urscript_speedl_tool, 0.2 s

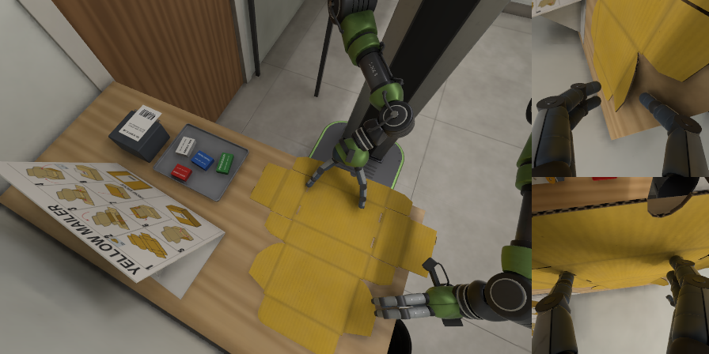R 165 651 241, -26 70 -67, 91 -5 -41, 126, tips 0 -76 145, 12 74 146, -12 74 147. L 233 628 -38, -86 50 -8, 50 86 5, 53, tips 0 35 145, 12 -34 146, -12 -34 146. Base. Camera 670, -4 91 41, 100 5 0

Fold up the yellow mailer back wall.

speedl(in_tool([0.000, 0.000, 0.000, 0.00, 0.00, 0.00]), a=5) # right
rq_move(0) # right
set_thumb([0.000, 0.000, 0.000]) # right
set_index([0.000, 0.000, 0.000]) # right
set_middle([0.000, 0.000, 0.000]) # right
speedl(in_tool([-0.001, 0.001, -0.002, 0.00, 0.00, 0.00]), a=5) # left
rq_move(148) # left
set_thumb([0.000, 0.000, 0.000]) # left
set_index([0.000, 0.000, 0.000]) # left
set_middle([0.000, 0.000, 0.000]) # left
set_base([0.000, 0.000, 0.00])
